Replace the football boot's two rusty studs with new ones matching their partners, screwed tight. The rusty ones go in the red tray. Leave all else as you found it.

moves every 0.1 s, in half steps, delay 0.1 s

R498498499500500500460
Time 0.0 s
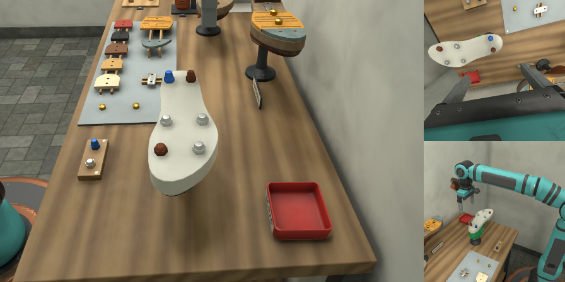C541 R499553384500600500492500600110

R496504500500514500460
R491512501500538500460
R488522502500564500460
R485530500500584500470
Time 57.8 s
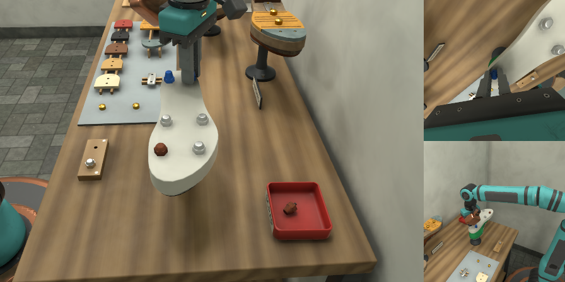C541 R493584384500600500460500408015

R498498499501632498500
R497498501501648498500
R497498501501652498500
R497498501501654498500
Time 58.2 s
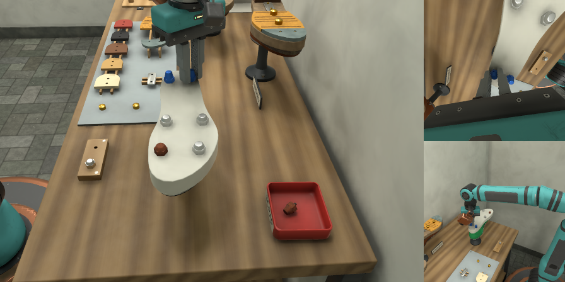C541 R493584384500600500417500445015

R497498501501654498500
R498498499501654498500
R498498499501654498500
R498498499499652497500
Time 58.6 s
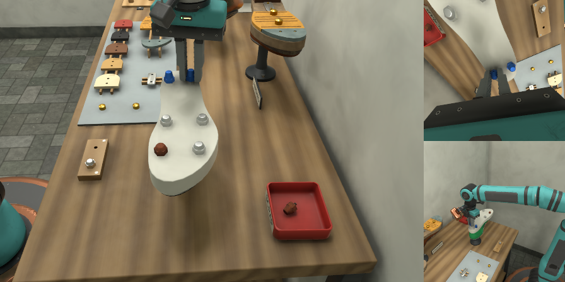C541 R493584384500600500403500525015

R498498499499652497500
R497496501499654497500
R498496499501654498500
R498496499500654500500
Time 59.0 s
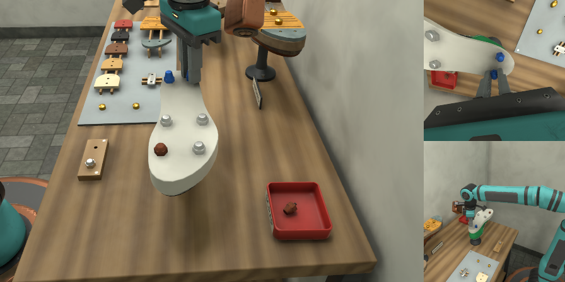C541 R492584384500600500453500588015

R498496499500654500500
R498496499500654500500
R498496499498654499500
R498496499500654500500
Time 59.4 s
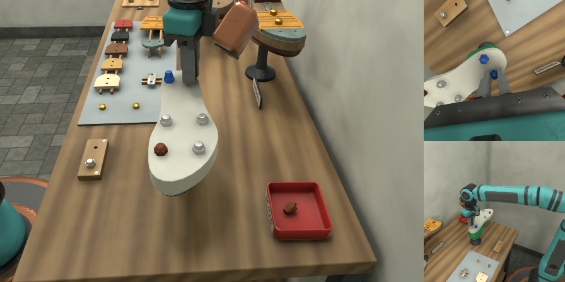C541 R492584384500600500534500594015

R498496499500654500500
R498496499500654500500
R498496499500654500500
R498496499500654500500
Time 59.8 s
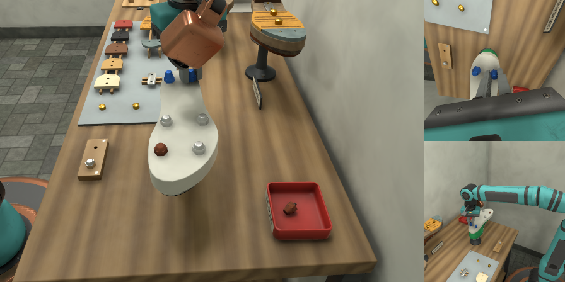C541 R493584384500600500588500547015

R498496499500654500500
R498496499500650500500
R498496499500632500500
R498496499500606500510
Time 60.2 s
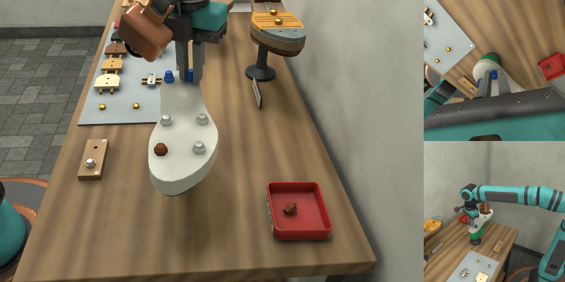C541 R493584384500600500590500456015

R498496499500568500509
hold
hold
hold
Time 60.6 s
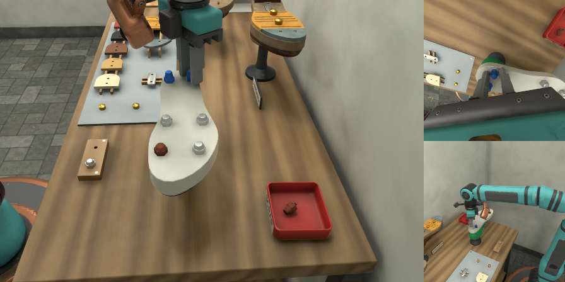C541 R493584384500600500560500420024

hold
hold
R497498501500454500500
R497500501500408500500
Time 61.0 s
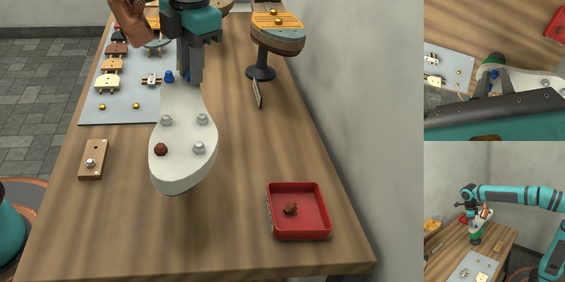C541 R493584384500600500559500420024

R497500501500368500500
R498500499500352500500
R498498499498348499500
R498498499498346499500
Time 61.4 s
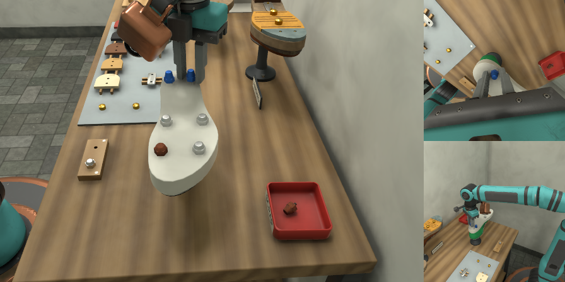C541 R492584384500600500597500474024

R498498499498346499500
R498498499500346500500
R498498499500346500500
R498498499500346500500
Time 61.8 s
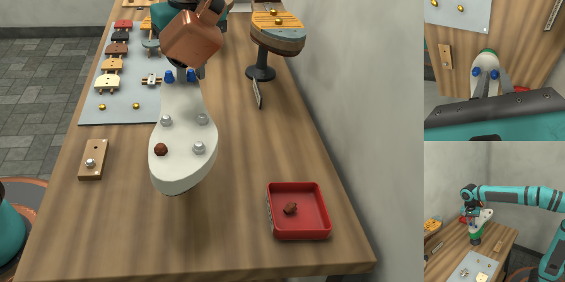C541 R493584384500600500584500554024

R497498501500346500500
R497498501500346500500
R497498501500346500500
R498498499500348500500
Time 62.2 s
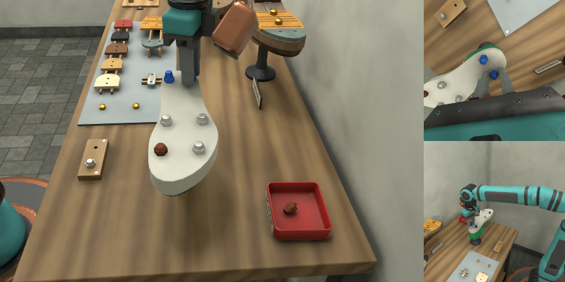C541 R492584384500600500516500599024

R498498499500348500500
R498498499500348500500
R498498499500346500500
R498496499500346500500
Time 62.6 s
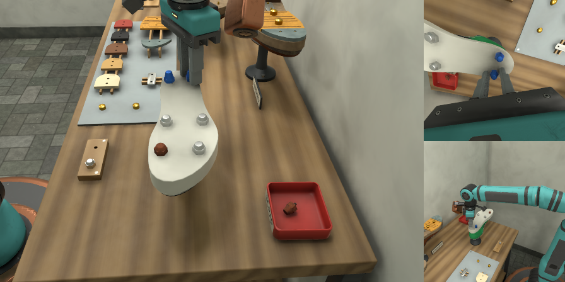C541 R492584384500600500438500578024

R498496499500346500500
R500498500499346502500
R500498500499346502500
R500498500499346502500
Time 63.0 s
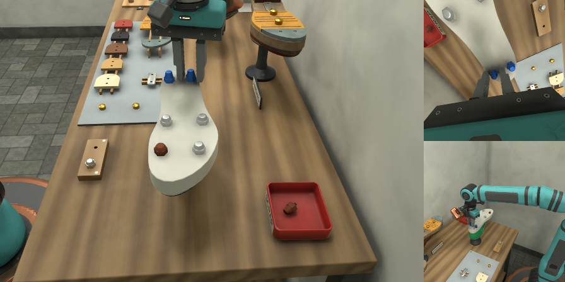C541 R492584384500600500400500506024

R498498499500346500500
R498498499500350500500
R498498499500368500500
R498498499499394502500
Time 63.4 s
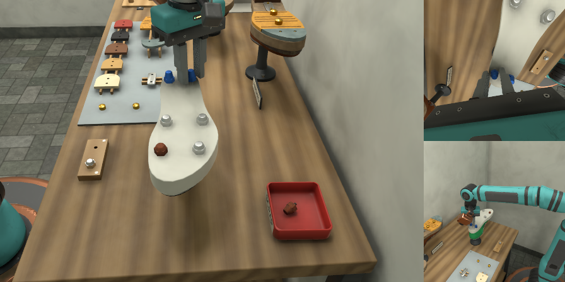C541 R493584384501600500428500431024

R497498501499432502500
hold
hold
R498498499500496500476
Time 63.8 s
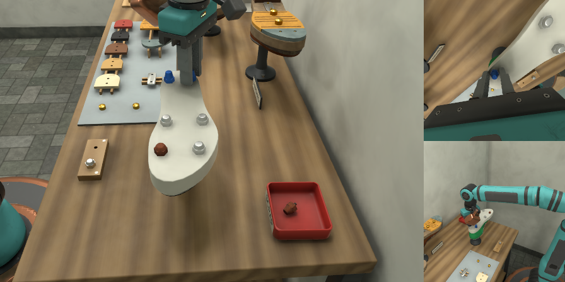C541 R493584384500600500459500409024

hold
hold
hold
hold
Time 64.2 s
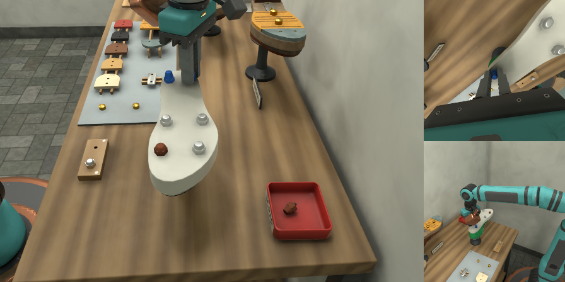C541 R493584384500600500460500408015

hold
R498498499500546500500
R498498499501594498500
R498498499501632498500
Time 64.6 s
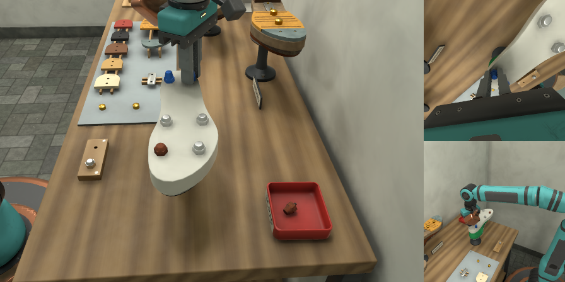C541 R493584384500600500451500413015

R497498501501648498500
R497498501501652498500
R497498501501654498500
R498498499501654498500
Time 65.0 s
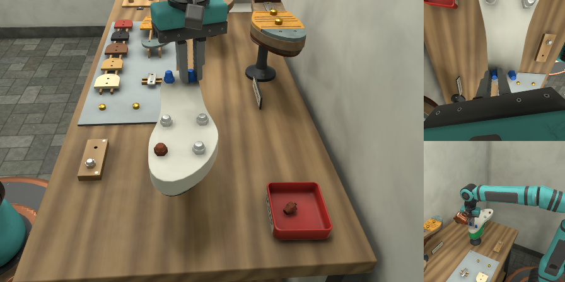C541 R493584384500600500407500463015

R498498499501654498500
R498498499501654498500
R498498499501652498500
R498498499501652498500
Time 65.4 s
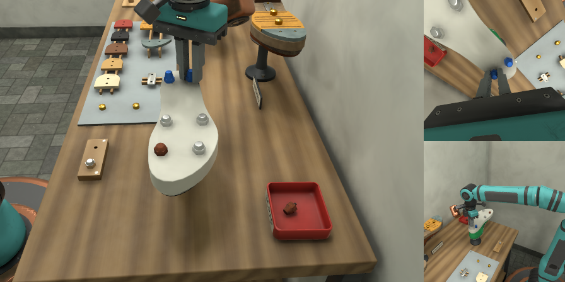C541 R493584384500600500416500554015

R497498501501654498500
R497498501498654499500
R497498501500654500500
R498498499500654500500
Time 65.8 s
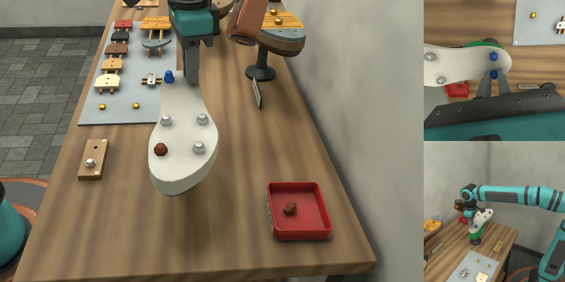C541 R493584384500600500483500599015

R498498499500654500500
R498498499500654500500
R498496499500654500500
R497496501500654500500
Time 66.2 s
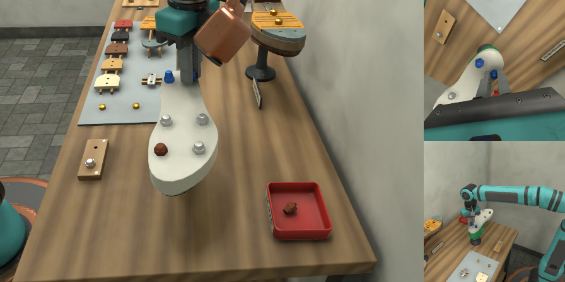C541 R493584384500600500562500579015

R497496501500654500500
R497496501500654500500
R497496501500654500500
R498496499500654500500
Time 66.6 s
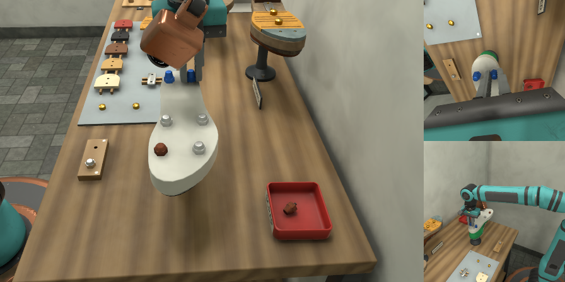C541 R493584384500600500599500517015

R498496499500650500500
R498496499500632500500
R498496499500606500510
R497496501500568500509
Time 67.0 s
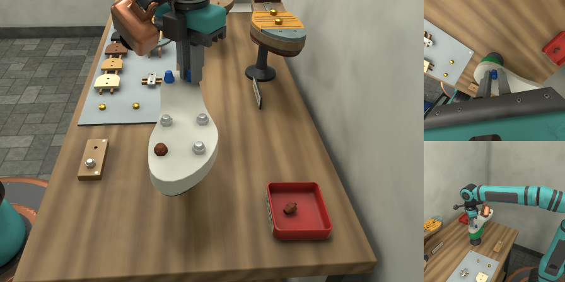C541 R493584384500600500575500434019

hold
hold
hold
hold
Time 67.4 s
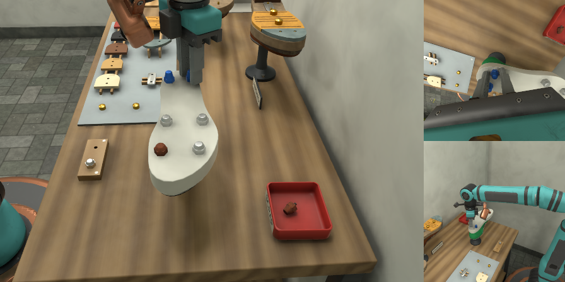C541 R492584384500600500559500419024

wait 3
R498500499500454500500
R498500499500408500500
R498500499500368500500
R498498499500352500500
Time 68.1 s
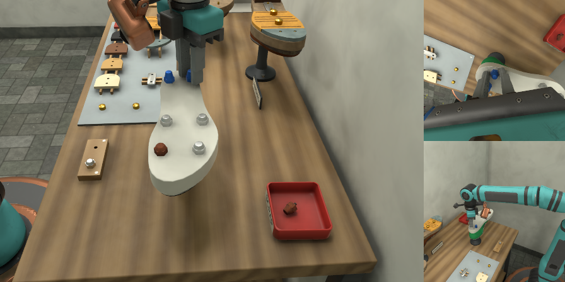C541 R492584384500600500573500431024

R498498499500348500500
R500498500500346500500
R500498500500346500500
R498498499500346500500
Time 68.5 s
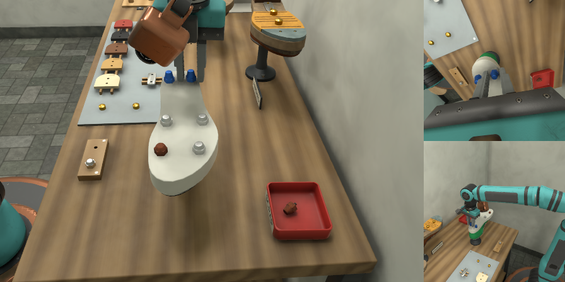C541 R492584384500600500600500505024

R498498499500346500500
R498498499500346500500
R497498501500346500500
R497498501500348500500
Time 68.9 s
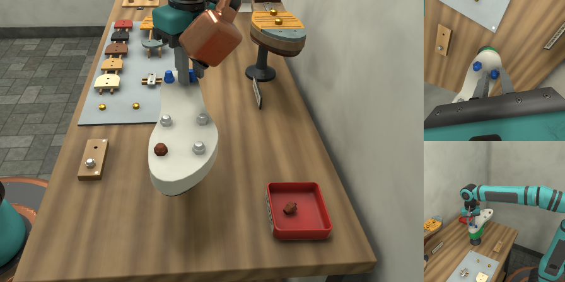C541 R493584384500600500563500578024

R497498501500348500500
R498498499500346500500
R498498499500346500500
R498498499500346500500
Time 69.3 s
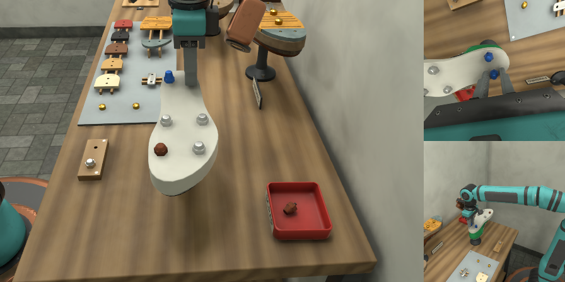C541 R493584384500600500485500599024

R498498499500346500500
R498498499500346500500
R498498499500346500500
R498496499500346500500
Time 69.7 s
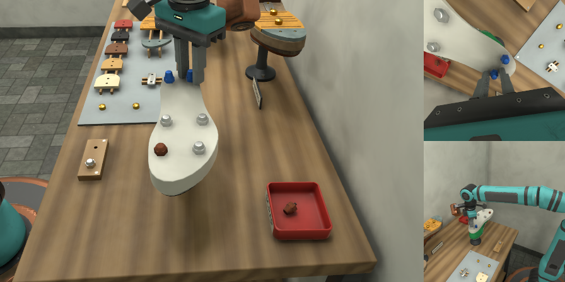C541 R493584384500600499416500555024

R498496499500346500500
R498498499499346502500
R498498499499348502500
R498498499499350502500
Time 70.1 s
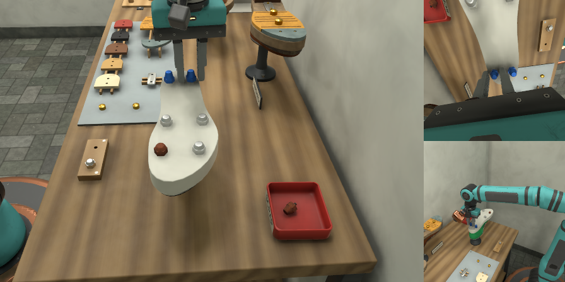C541 R493584384501600500403501475024

R498498499499368502500
R498498499500394500500
R499498502500432500500
hold
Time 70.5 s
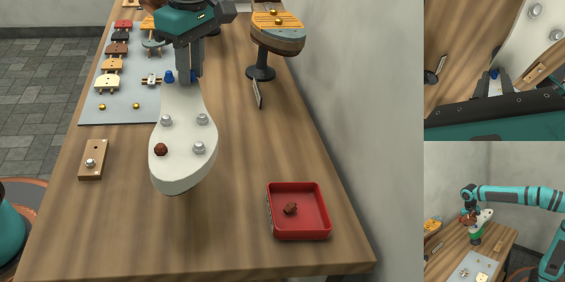C541 R493584384500600500446500416024

hold
R498498499500496500476
hold
hold
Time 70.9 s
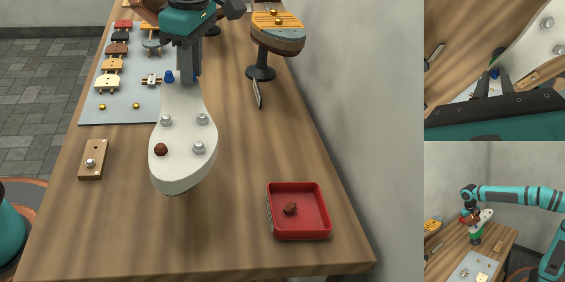C541 R493584384500600500460500409024

hold
hold
hold
R498498499500546500500
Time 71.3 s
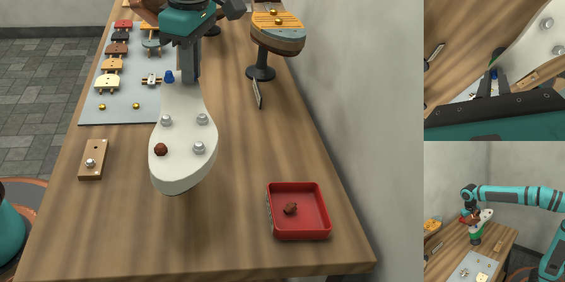C541 R493584384500600500460500408015

R497498501500594500500
R497498501500632500500
R497498501500648500500
R497498501501652498500
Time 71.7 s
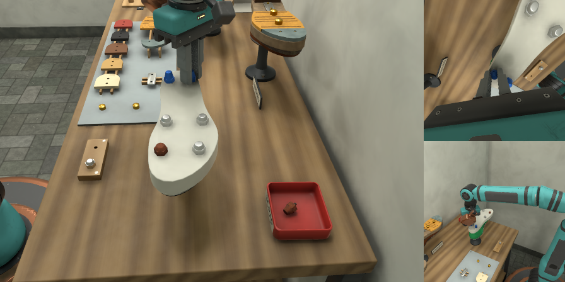C541 R493584384500600500429500429015

R498498499501654498500
R498498499501654498500
R498498499501654498500
R498498499501654498500
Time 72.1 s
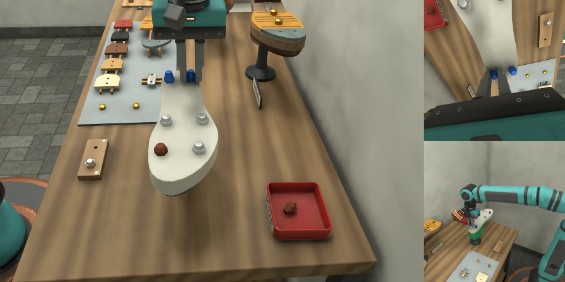C541 R493584384500600500400500504015

R497498501501654498500
R499498502501654498500
R500498500499652497500
R500498500499652497500
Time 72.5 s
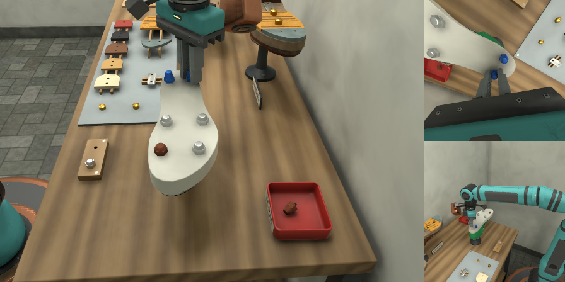C541 R492584384500600500429500570015

R500498500499654497500
R500498500499654497500
R498498499500654500500
R498498499500654500500
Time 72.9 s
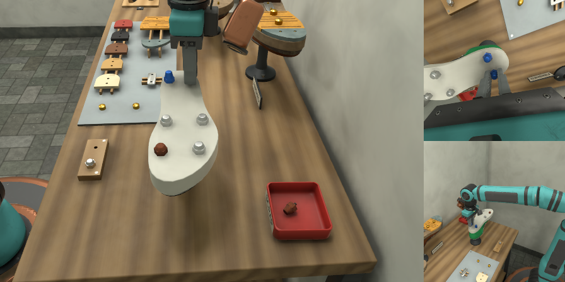C541 R492584384500600500514500599015

R498498499500654500500
R498498499498654499500
R498498499500654500500
R498496499500654500500
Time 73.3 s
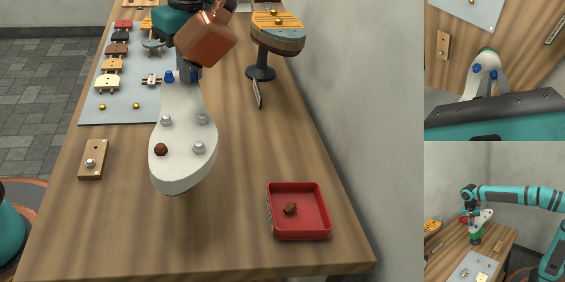C541 R492584384500600500583500556015

R498496499500654500500
R498496499500654500500
R498496499500650500500
R498496499500632500500
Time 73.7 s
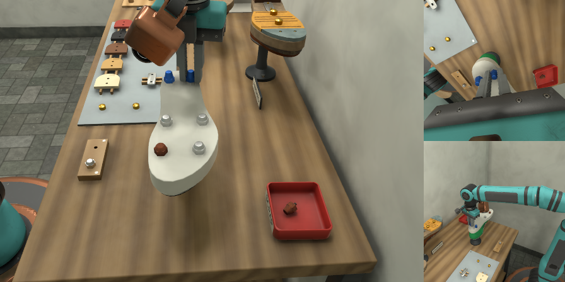C541 R493584384500600500597500476015

R498496499500606500510
R498496499500568500509
hold
hold
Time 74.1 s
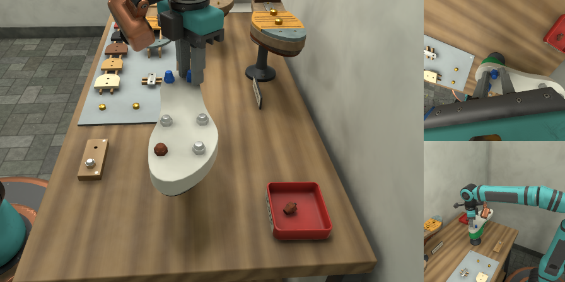C541 R493584384500600500564500423024

hold
hold
hold
R497500501500464500500
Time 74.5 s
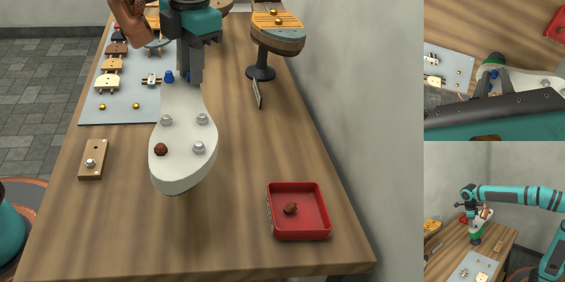C541 R493584384500600500559500419024

R497500501500426500500
R497500501500386500500
R498498499500364500500
R498498499500352500500
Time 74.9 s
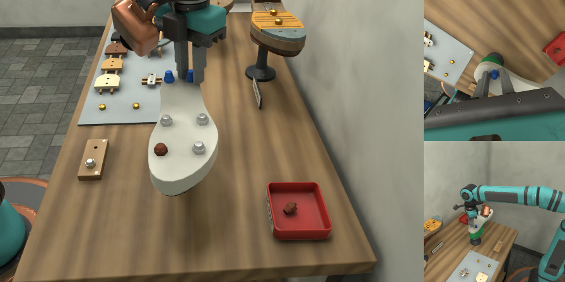C541 R492584384500600500585500448024

R498498499500348500500
R498498499498348499500
R498498499498346499500
R498498499500346500500
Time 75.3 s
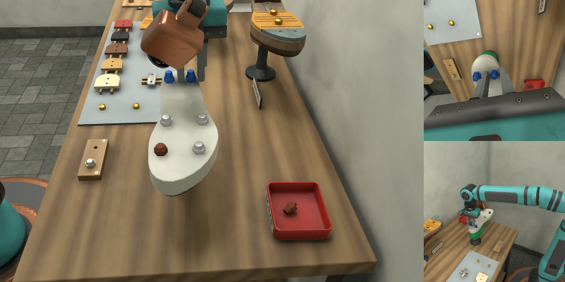C541 R493584384500600500596500527024

R498498499500346500500
R498498499500346500500
R497498501500346500500
R497498501500346500500
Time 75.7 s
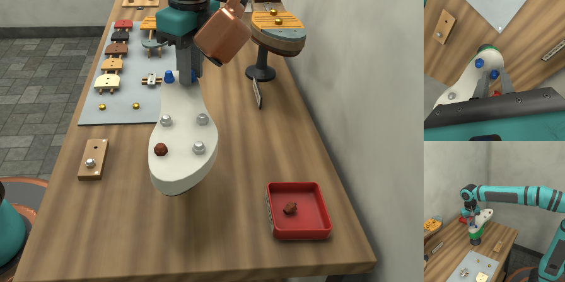C541 R493584384500600500553500585024

R498498499500346500500
R498498499500348500500
R498498499500348500500
R498498499500346500500
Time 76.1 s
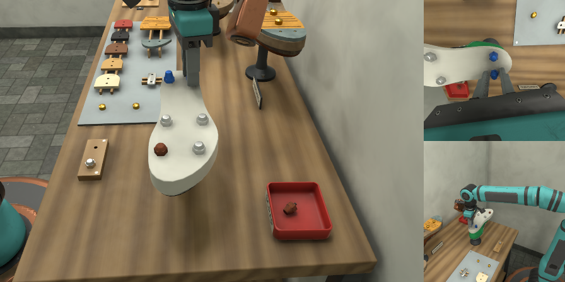C541 R492584384500600499463501593024

R498498499500348500500
R498498499500352500500
R498498499499364502500
R500498500499386502500
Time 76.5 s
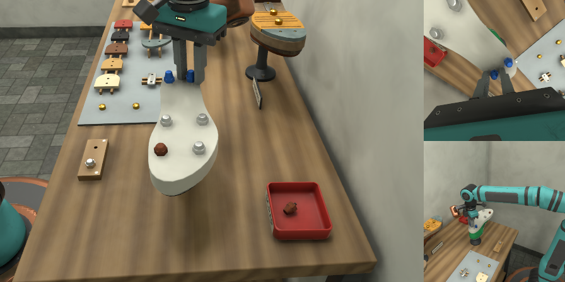C541 R492584384501600500407501537024

R500498500499414502500
R500498500502448501500
R497498501502474501500
hold
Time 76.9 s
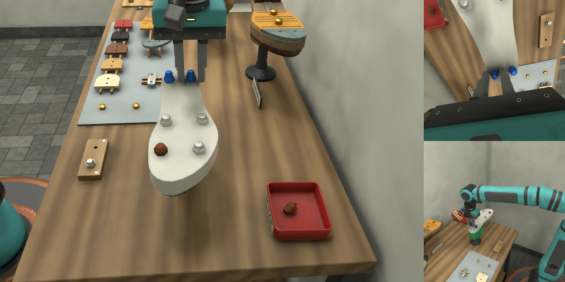C541 R493584384500600500400500491024

R497498501500498500476
hold
hold
hold
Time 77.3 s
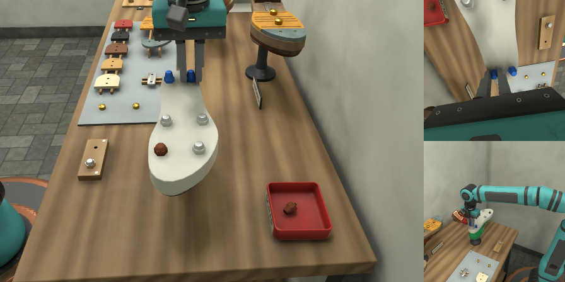C541 R493584384500600500401500489015

hold
hold
R498496499500518500500
R498496499500540500500
R498496499501568498500
